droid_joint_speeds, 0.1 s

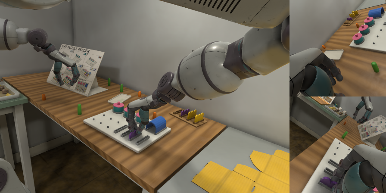R joints 79 69 -113 119 96 -24 -49, 410 -211 54, 1 6 -100, 16 98 6, 1, tips 21 46 152, 33 67 154, 9 68 154. L joints 14 66 -26 125 57 -51 3, 482 277 135, 1 0 -100, -76 65 0, 30, tips 22 -33 153, 34 -83 155, 9 -84 154. Torso joints 561. Base. Camera -222 -571 473, 83 44 -35, 49 -87 8

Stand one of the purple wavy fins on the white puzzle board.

[0.01, 0.01, 0.01, 0.02, -0.02, -0.02, 0.03, 0.98, -0.011, -0.014, 0.002, 0.000, 0.000, 0.000, 0.001, 0.010, 0.000, 0.00, 0.00, 0.00, 0.00, 0.00, 0.00, 0.00, 0.75, 0.000, 0.000, 0.000, 0.000, 0.000, 0.000, 0.000, 0.000, 0.000, 0.000, 0.000, 0.000, 0.00]
